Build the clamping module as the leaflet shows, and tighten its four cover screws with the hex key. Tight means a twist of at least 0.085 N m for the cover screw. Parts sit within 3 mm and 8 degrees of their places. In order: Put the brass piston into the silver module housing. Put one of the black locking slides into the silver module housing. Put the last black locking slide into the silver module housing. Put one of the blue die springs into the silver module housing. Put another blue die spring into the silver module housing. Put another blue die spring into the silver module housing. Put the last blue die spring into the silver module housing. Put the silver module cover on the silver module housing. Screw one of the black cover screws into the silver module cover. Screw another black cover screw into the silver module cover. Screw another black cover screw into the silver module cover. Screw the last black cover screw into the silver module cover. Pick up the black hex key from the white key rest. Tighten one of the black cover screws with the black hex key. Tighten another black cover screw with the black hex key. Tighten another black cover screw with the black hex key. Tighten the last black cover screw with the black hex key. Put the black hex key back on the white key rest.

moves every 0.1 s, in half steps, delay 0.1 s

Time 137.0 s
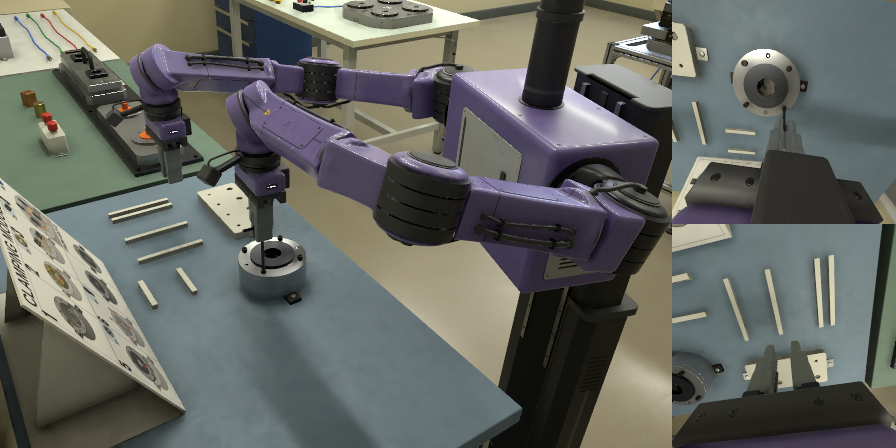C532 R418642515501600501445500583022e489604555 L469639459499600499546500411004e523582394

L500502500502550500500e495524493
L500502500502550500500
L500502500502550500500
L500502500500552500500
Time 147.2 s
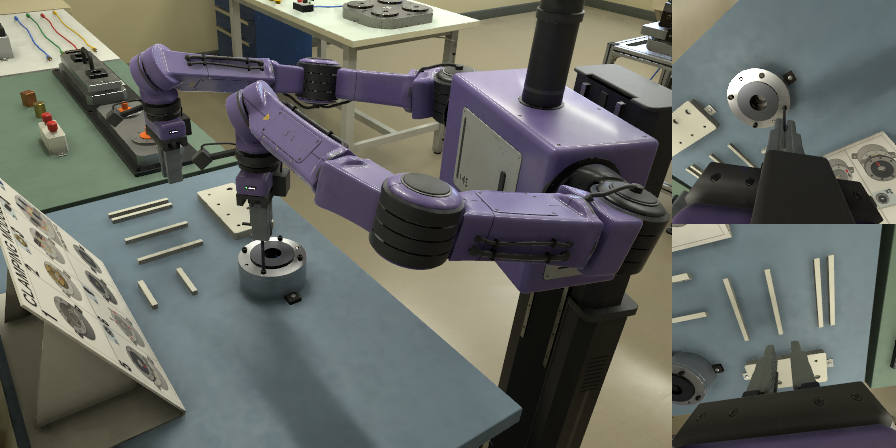C532 R418642515501600501445500583022e489604555 L469638458499600501484501401004e522588392

hold
hold
L500498500
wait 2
L502492500
L502488500500498500500
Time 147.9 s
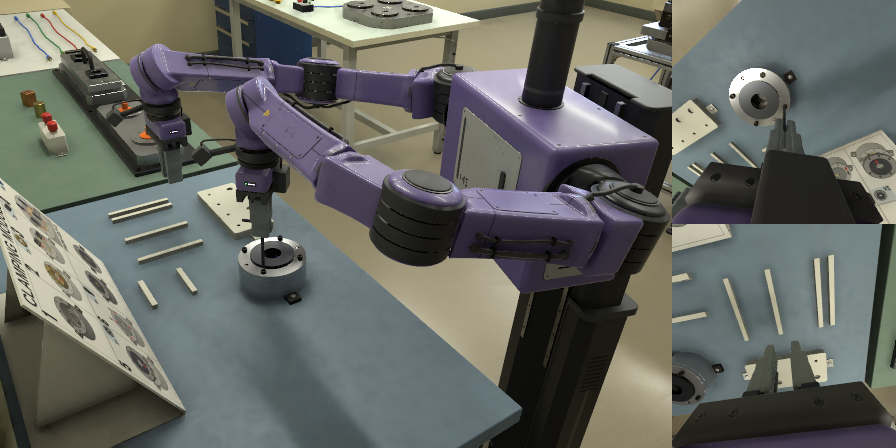C532 R418642515501600501445500583022e489604555 L469637459499600501484501401004e522587392

L501486504500482500500
L502492509500458500500
L502496517500422498500
L505498524500392498500e505462524
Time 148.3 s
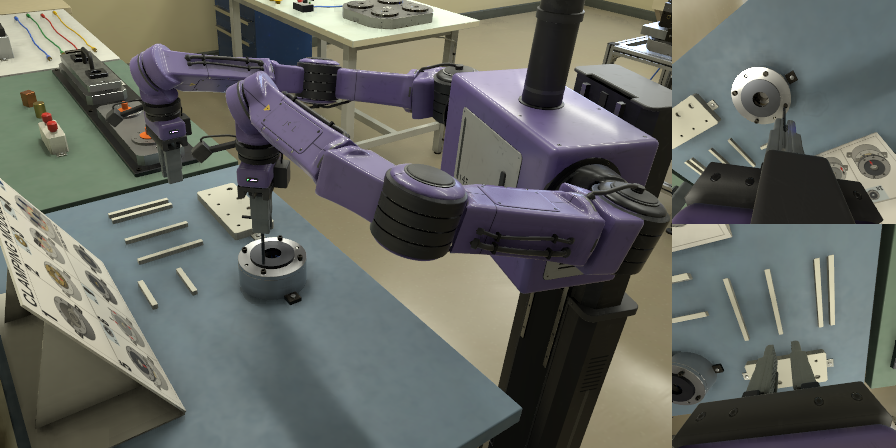C532 R418642515501600501445500583022e489604555 L469635459499600501488501401004e522585393

L504498528500370498500e507454530
L505498530500362500500e509454533
L505498530500360500500e512448538
L505498530502360500500e513450540
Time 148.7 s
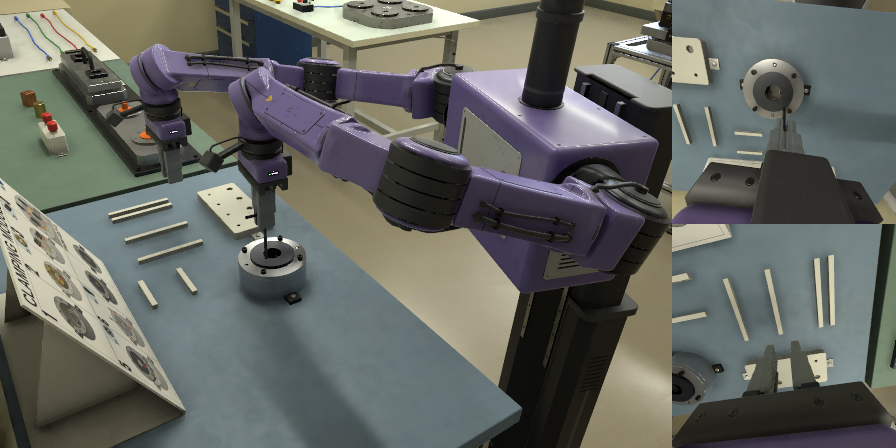C532 R418642515501600501445500583022e489604555 L470635463500600501556501417004e523578398

L505498530502360498500e514452544
L505498530500360498500e516454547
L505498530500360498500e517456551
L504498530500360500500e519458553
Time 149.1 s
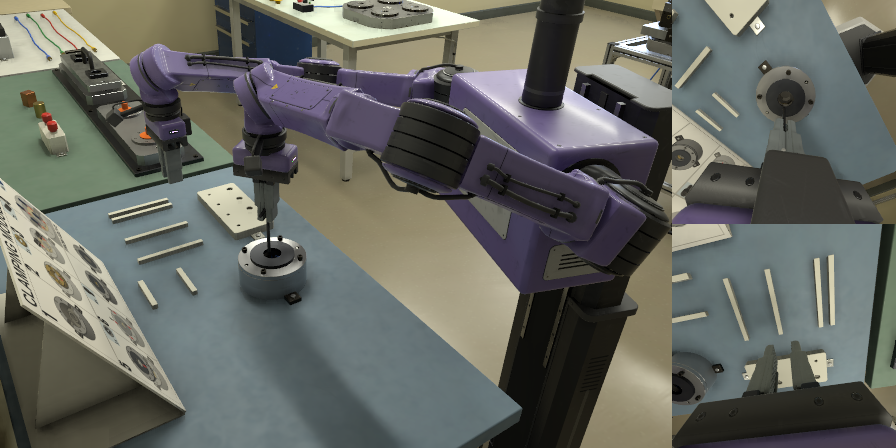C532 R418642515501600501445500583022e489604555 L471635468499600501596501473004e526569405

L504498530500360500500e522460554
L505498530500358500500e524464557
L505498530500358500500e524466559
L505498530500360500500e525470561
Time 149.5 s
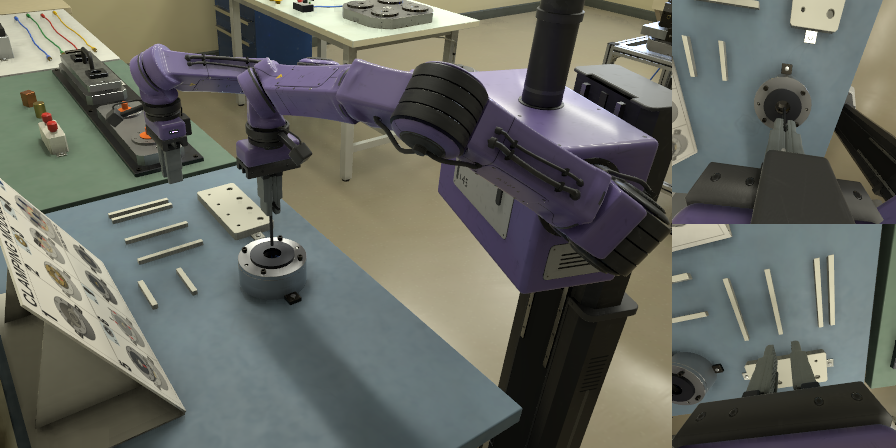C532 R418642515501600501445500583022e489604555 L471634473499600500581501559004e529563414

L505498530500360500500e524476557
L505498530502360500500e514490544
L505498530502360500500e501506525
L504498530502364500500e493514513
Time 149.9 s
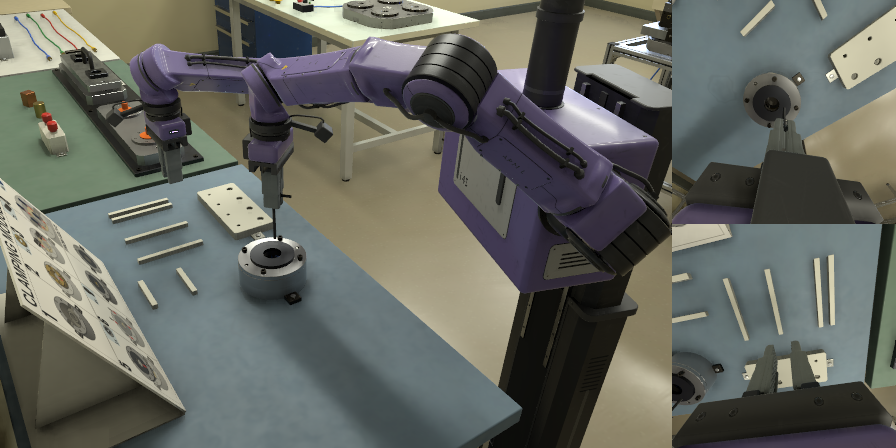C532 R418642515501600501445500583022e489604555 L472634478500600499513501599004e533559424

L503498523500386500500e489518504
L504498517500414500500e488516499
L502500511500450500500e491510496
L501500504500476500500
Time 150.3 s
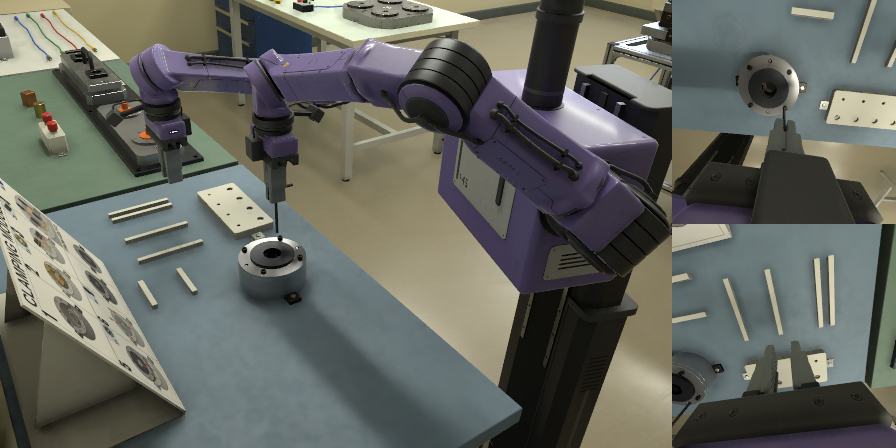C532 R418642515501600501445500583022e489604555 L473634483500600499447500585004e531561425

hold
L502500500
hold
hold
hold
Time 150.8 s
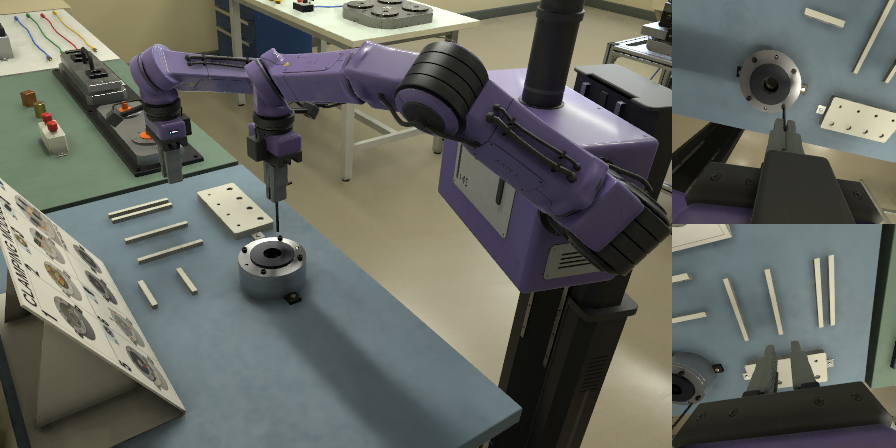C532 R418642515501600501445500583022e489604555 L473634483500600499438500579004e531561425

L504504501500526500500
L505508503502550500500
L505510503502572498500
L503510503500572500500e484524482
L500510500500554500500e487520487
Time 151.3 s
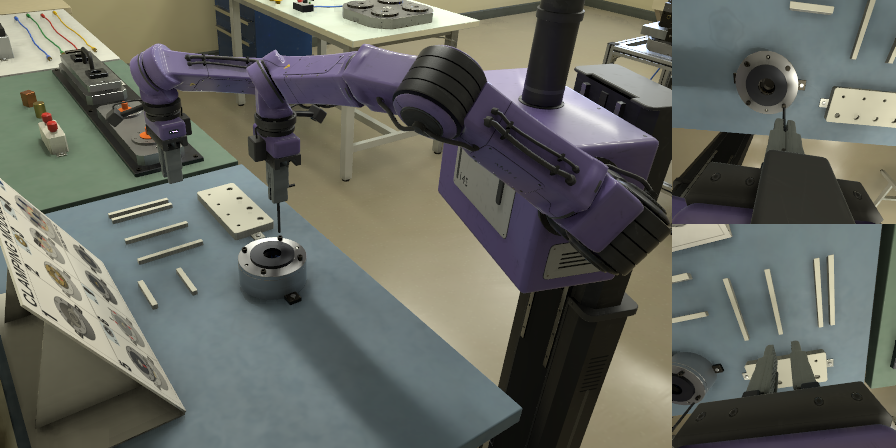C532 R418642515501600501445500583022e489604555 L474635484500600500457500590004e530563423

L500512500e492514492
L500514500
L502516500
hold
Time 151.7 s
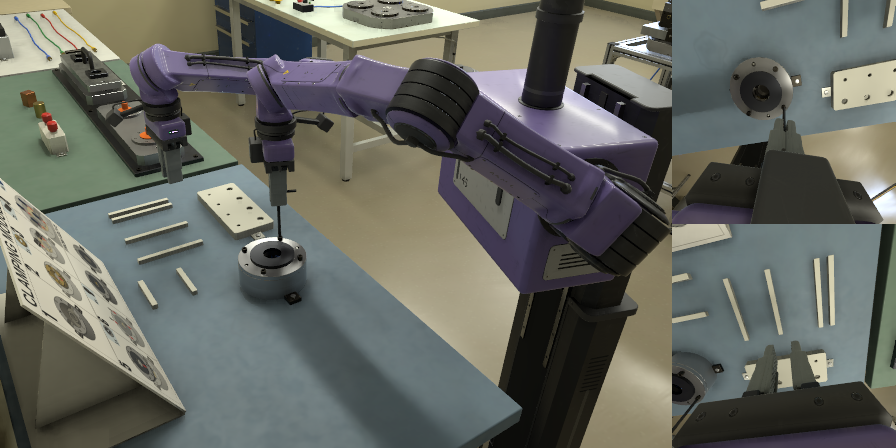C532 R418642515501600501445500583022e489604555 L474637484500600500479500598004e528565422

hold
L500502500
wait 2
L500502500500546500500
L500502500500594500500e482526481
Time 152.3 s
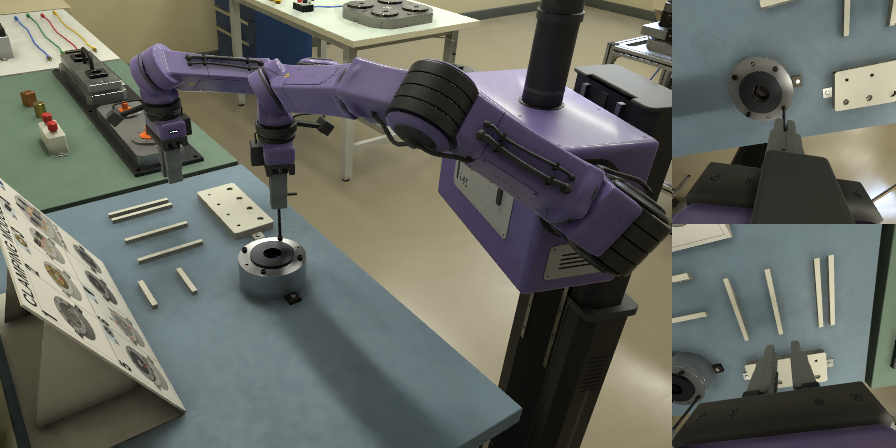C532 R418642515500600501445500583022e489604555 L474638484500600500479500598004e528566422

L500502500500632500500
L500502500500644498500e474546471
L500502500500646498500
L500502500500646500500e476550478
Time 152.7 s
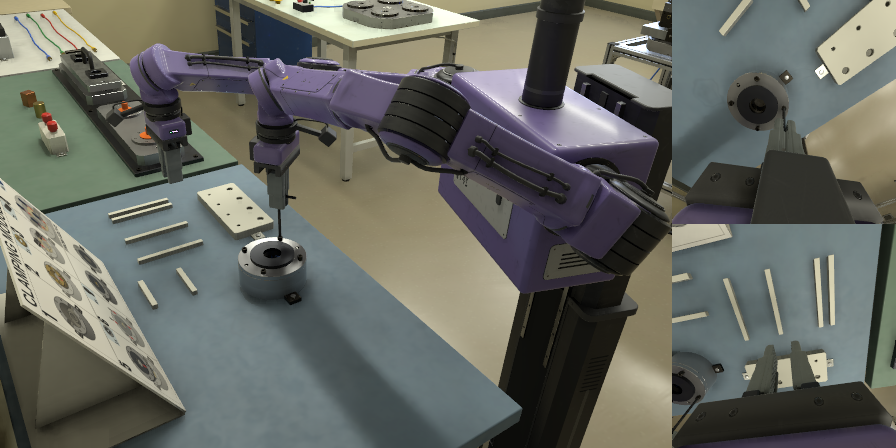C532 R418642515500600501445500583022e489604555 L474638484500600500538500592004e525570418

L502502500500646500500
L502502500500646500500e482552481
L502502500500646500500
L500502500500646498500e485554484
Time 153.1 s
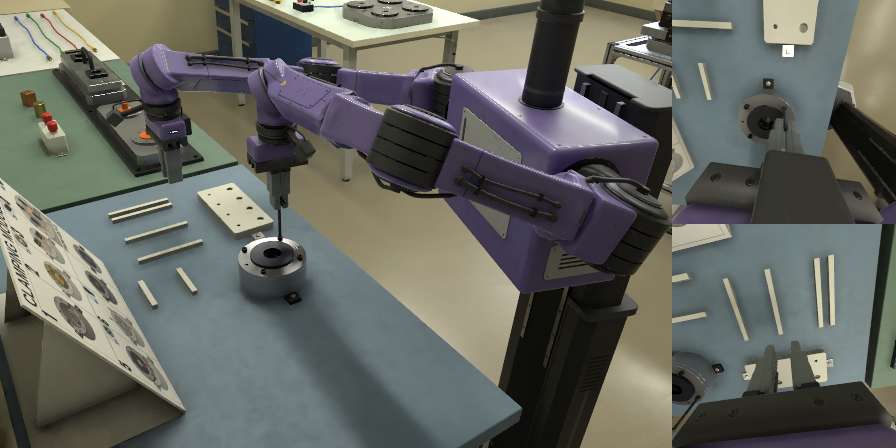C532 R418642515500600501445500583022e489604555 L474638484500600500590500543004e521578415

L500502500502646498500
L500502500502648498500e486554491
L500502500502648500500
L502502500502646500500e488554497
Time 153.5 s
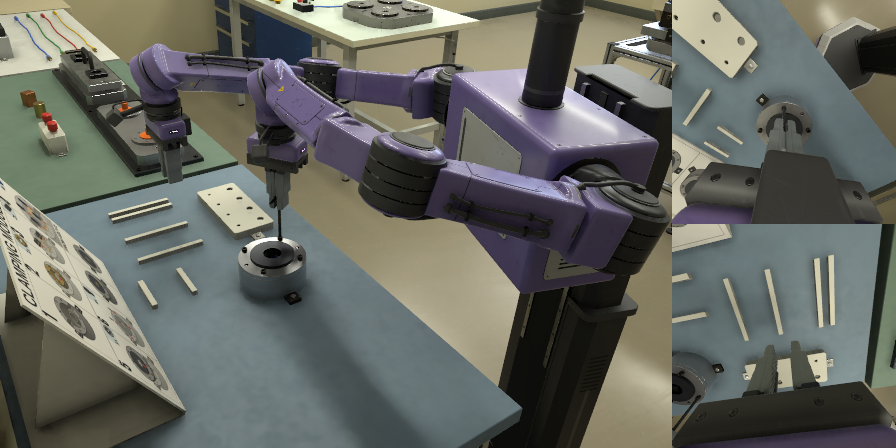C532 R418642515500600501445500583022e489604555 L474638484500600500588500452004e519586413

L502502500500646500500
L502502500500646500500e493554503
L500502498500646500500
L500502498502646498500e497558503
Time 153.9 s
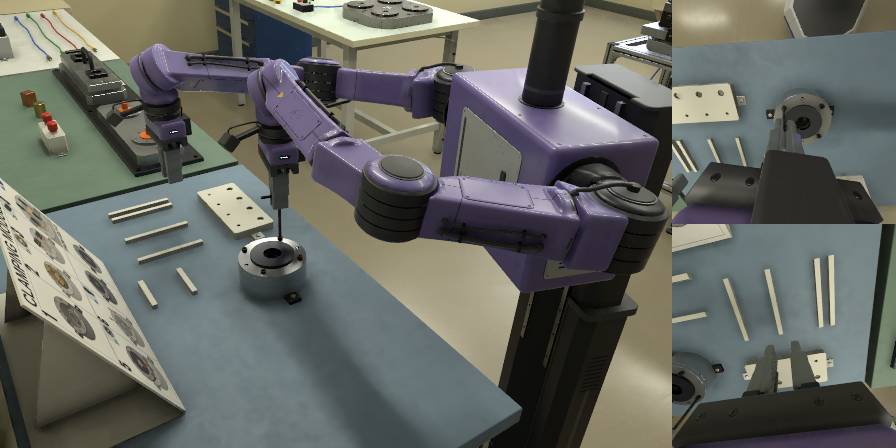C532 R418642515501600501445500583022e489604555 L474638484500600499523499403004e518594413

L500502498500646498500
Re502504498 L500502500500646498500e499554512
L500502500500646500500
L500500500502638500500e500532508
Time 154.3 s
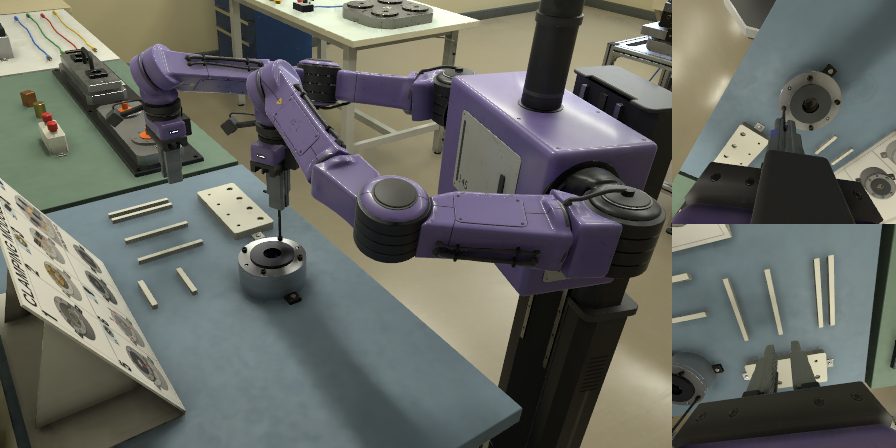C532 R418642515500600501445500583022e489605555 L474638484500600500443500418004e517602414

L500494500502600500500
L500488500500552500500
L500488500500502500500
L502490500500472500500
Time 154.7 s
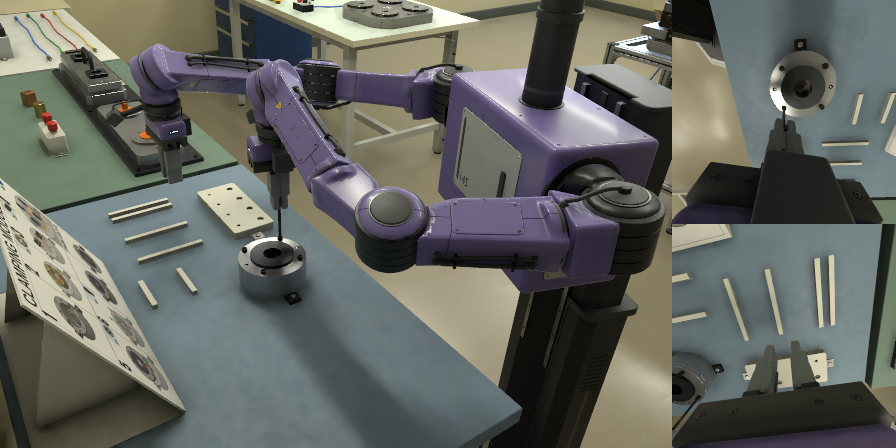C532 R418642515501600501445500583022e489605555 L474638484500600500406500467004e517606415

L502496500500454500500
L500498500500450500500
L500500498500448500500
L500498500500442500500e502484492
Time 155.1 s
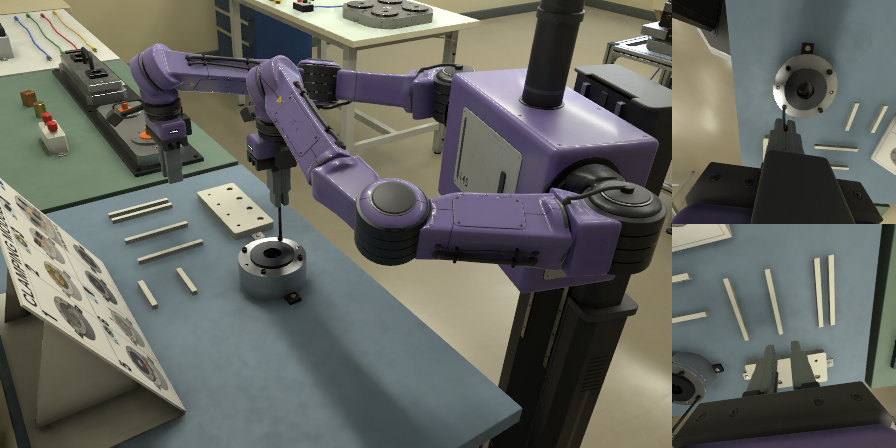C532 R418642515500600501445500583022e489605555 L474637484500600500412500453004e517602415

L502498500500416500500
L502498500500384500500e501466494
L500500500500358500500
L500500500500348500500e506452493
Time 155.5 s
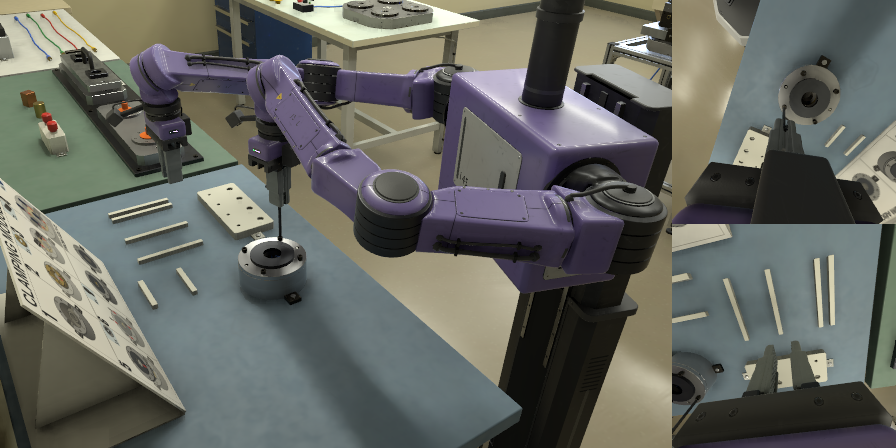C532 R418642515501600501445500583022e489605555 L474637484500600500444500417004e517598414

L500500500500346500500
L500498500500346500500e509450498
L500498500500346500500
L500498500500350500500e511450505
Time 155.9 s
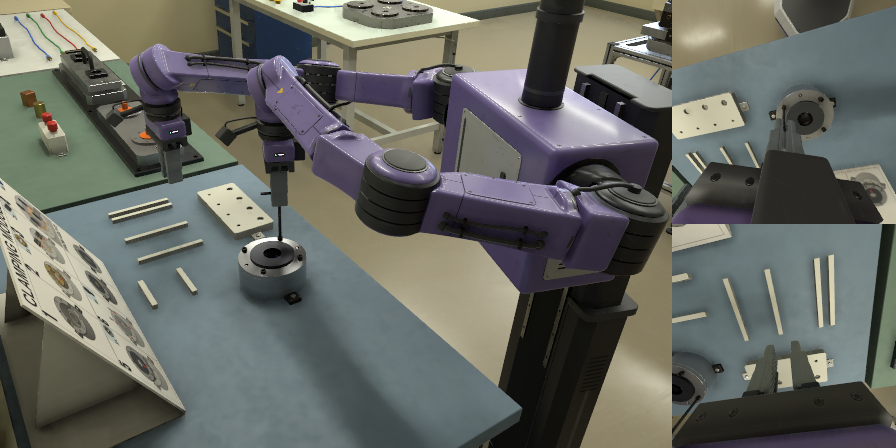C532 R418642515501600501445500583022e489605555 L474637484500600500517500401004e518589413

L500500500500378500500
L500500502500410500500
L500498500500436500500e505482503
L500498500500446500500
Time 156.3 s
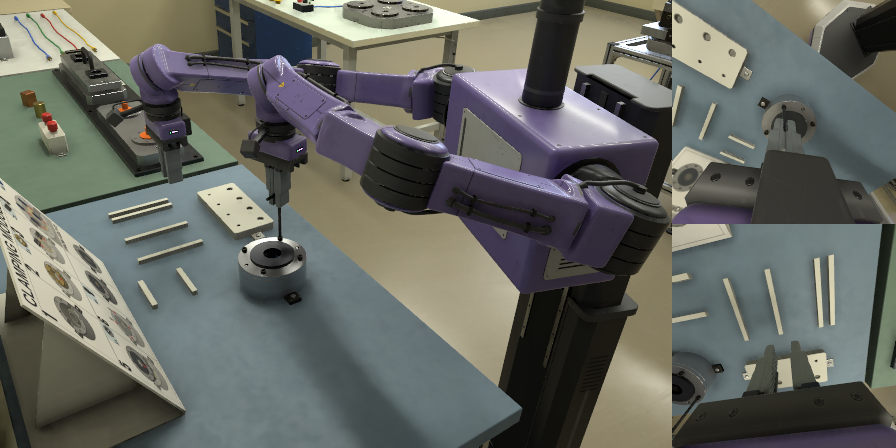C532 R418642515501600501445500583022e489605555 L474637484500600500585500448004e520582414

L500498500500448500500
L500500500500444500500
L500500500500416500500e509476506
L500500500500384500500e511474507
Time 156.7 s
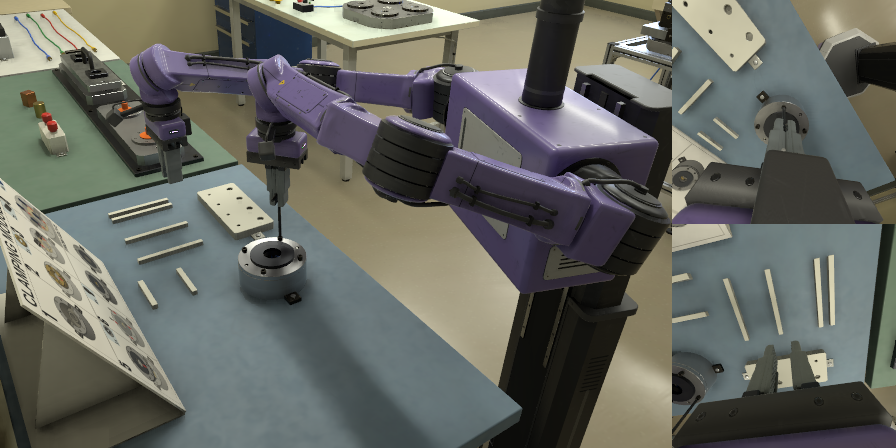C532 R418642515501600501445500583022e489605555 L474637484500600500597500477004e521579415

L500500500500358500500
L500500498500348500500e517460516
L498498498500346500500
L500498500500346500500e522458521
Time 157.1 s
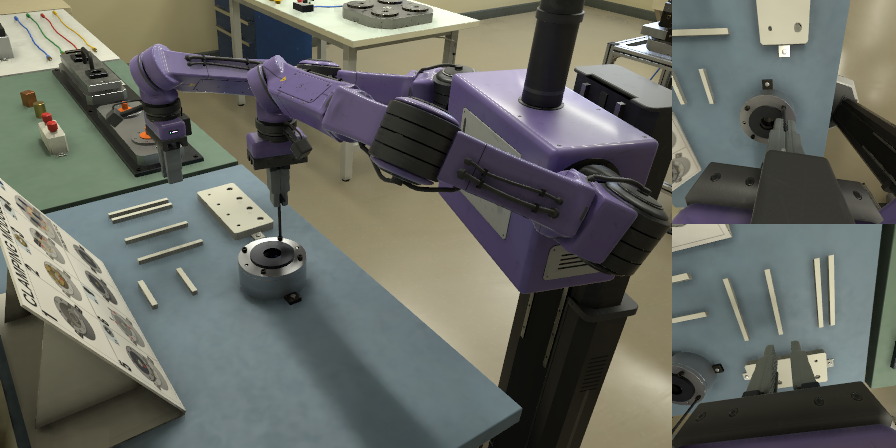C532 R418642515501600501445500583022e489605555 L474637484500600500593500537004e523574417

L500498500500346500500
L500498498500346500500
L500500498500344500500e528460531
L500498498500344500500
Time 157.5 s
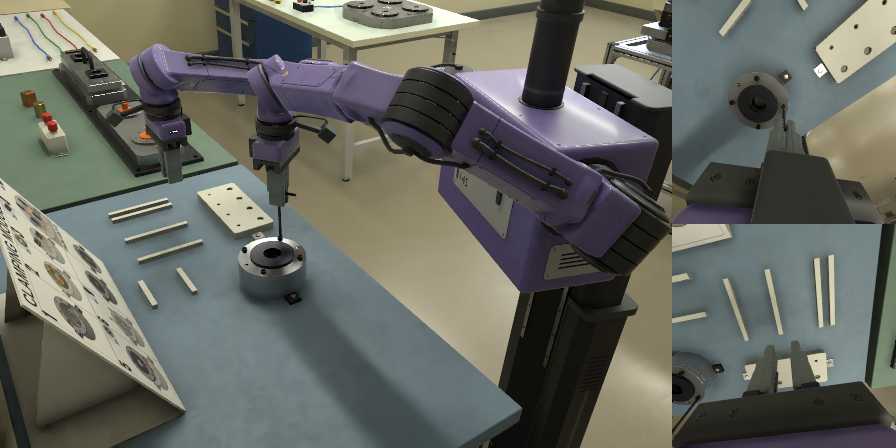C532 R418642515501600501445500583022e489605555 L474637484500600500519500598004e527566421

L500500498500344500500e518478520
L498498498500354500500e508490508
L500500498500398500500e497504493
L500502498
